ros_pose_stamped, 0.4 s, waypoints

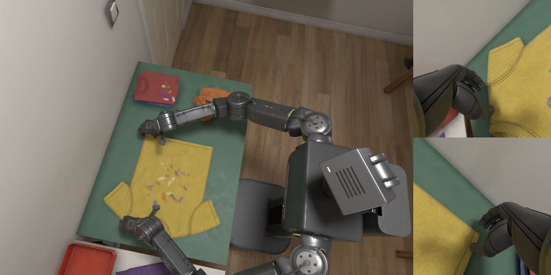R 697 -175 57, 0 0 -100, 100 0 0, 38, tips 13 16 104, 18 66 105, 3 68 105, -10 68 102, -23 70 92. L 652 203 57, 0 0 -100, -100 0 0, 38, tips 13 -16 104, 18 -66 105, 3 -68 105, -10 -68 102, -23 -69 92. Base. Camera 428 200 1155, 1 -36 -93, -98 -20 7
right_pose: {position: {x: 0.6974, y: -0.1753, z: 0.0569}, orientation: {x: -0.707, y: -0.708, z: 0.000, w: 0.001}}
right_gripper: {position: 0.0383}
right_thumb: {thumb_x: 0.0127, thumb_y: 0.0161, thumb_z: 0.1043}
right_index: {index_x: 0.0176, index_y: 0.0663, index_z: 0.1053}
right_middle: {middle_x: 0.0034, middle_y: 0.0676, middle_z: 0.1051}
right_ring: {ring_x: -0.0104, ring_y: 0.0683, ring_z: 0.1022}
right_little: {little_x: -0.0231, little_y: 0.0703, little_z: 0.0919}
left_pose: {position: {x: 0.6523, y: 0.2028, z: 0.0570}, orientation: {x: 0.708, y: -0.706, z: -0.001, w: 0.000}}
left_gripper: {position: 0.0381}
left_thumb: {thumb_x: 0.0126, thumb_y: -0.0163, thumb_z: 0.1041}
left_index: {index_x: 0.0176, index_y: -0.0663, index_z: 0.1053}
left_middle: {middle_x: 0.0035, middle_y: -0.0675, middle_z: 0.1051}
left_ring: {ring_x: -0.0104, ring_y: -0.0684, ring_z: 0.1022}
left_little: {little_x: -0.0231, little_y: -0.0694, little_z: 0.0917}
base: {forward: 0.0000, left: 0.0000, turn_left: 0.000}

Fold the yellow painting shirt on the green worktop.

right_pose: {position: {x: 0.7001, y: -0.1777, z: 0.0261}, orientation: {x: -0.707, y: -0.708, z: 0.000, w: 0.000}}
right_gripper: {position: 0.0434}
right_thumb: {thumb_x: 0.0122, thumb_y: 0.0112, thumb_z: 0.1039}
right_index: {index_x: 0.0176, index_y: 0.0674, index_z: 0.1050}
right_middle: {middle_x: 0.0034, middle_y: 0.0673, middle_z: 0.1058}
right_ring: {ring_x: -0.0104, ring_y: 0.0681, ring_z: 0.1022}
right_little: {little_x: -0.0229, little_y: 0.0699, little_z: 0.0917}
left_pose: {position: {x: 0.6537, y: 0.2012, z: 0.0262}, orientation: {x: 0.709, y: -0.705, z: 0.000, w: -0.001}}
left_gripper: {position: 0.0443}
left_thumb: {thumb_x: 0.0121, thumb_y: -0.0114, thumb_z: 0.1045}
left_index: {index_x: 0.0176, index_y: -0.0674, index_z: 0.1050}
left_middle: {middle_x: 0.0035, middle_y: -0.0682, middle_z: 0.1048}
left_ring: {ring_x: -0.0104, ring_y: -0.0682, ring_z: 0.1022}
left_little: {little_x: -0.0231, little_y: -0.0695, little_z: 0.0917}
